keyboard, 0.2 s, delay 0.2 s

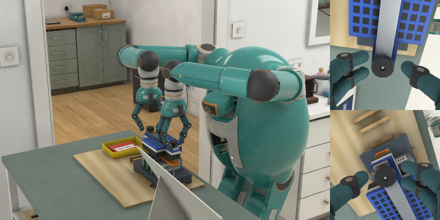R -55 623 1647, 1 100 0, 99 -1 14, 40, tips 0 -29 145, 12 28 147, -12 28 147. L 28 624 1514, 1 100 1, 81 -1 58, 40, tips 0 29 145, 12 -28 147, -12 -28 147. Base. Camera 797, 0 32 95, 100 0 0

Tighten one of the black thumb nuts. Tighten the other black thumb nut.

R> d1 s1 q25 x16 thumb 0 6 -2 index 0 -5 -1 middle 0 -4 -1 L> a1 q25 x15 thumb 0 -6 -2 index 0 4 -1 middle 0 4 -1
